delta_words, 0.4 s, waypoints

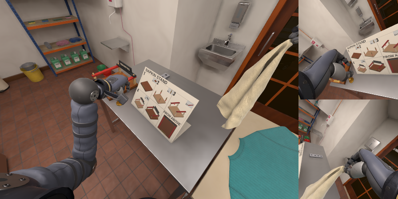R 389 110 340, -4 87 49, -7 -50 87, 0, tips 16 40 124, 17 55 125, 7 45 63, -10 43 56, -22 41 51. L -103 363 400, 13 93 34, -34 36 -87, 8, tips 15 -31 125, 15 -63 125, 7 -43 74, -10 -40 66, -21 -39 60. Base. Head 14 45. Camera 688, 0 71 70, 100 0 0

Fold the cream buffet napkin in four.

R left 3 up 3 near 5 tipaway 0t501513495i501487495m500500500r500500500l501500501 L left 3 up 2 near 5 tipaway 0 open 1t500501500i500500500m500500500r500499500l500500500 B414496558
